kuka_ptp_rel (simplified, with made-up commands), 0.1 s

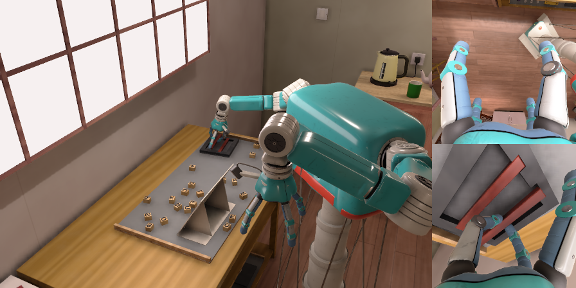R joints -31 54 32 80 60 -71 6, 156 -761 49, 15 -16 -98, 73 -65 22, 10, tips 0 -13 124, 96 0 108, 0 11 124, -96 0 108. L joints 93 68 -59 88 -74 112 -45, 464 318 462, 0 0 -100, 0 -100 0, 126, tips 0 73 123, 73 0 123, 0 -73 123, -73 0 123. Torso joints 530. Base. Camera 835 902 1043, -33 -81 -49, -92 39 -2

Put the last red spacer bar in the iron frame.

R: PTP_REL {A1 0.27, A2 -0.12, A3 -0.27, A4 -0.33, A5 -0.16, A6 0.23, A7 -0.12}
R: GRIP(0.0)
